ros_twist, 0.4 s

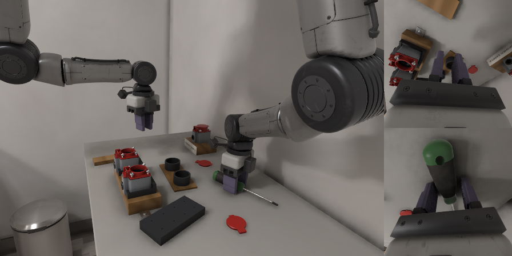R 273 -204 15, 1 0 -100, 93 -36 0, 48. L 320 120 134, 0 0 -100, 91 -42 0, 19. Base. Camera -353 -271 372, 91 30 -30, 33 -94 4

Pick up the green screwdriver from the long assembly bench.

right_twist: {linear: {x: 0.000, y: 0.000, z: 0.000}, angular: {x: 0.00, y: 0.00, z: 0.00}}
right_gripper: {position: 0.001}
left_twist: {linear: {x: 0.000, y: 0.000, z: 0.000}, angular: {x: 0.00, y: 0.00, z: 0.00}}
left_gripper: {position: 0.019}
cmd_vel: {linear: {x: 0.000, y: 0.000}, angular: {z: 0.000}}
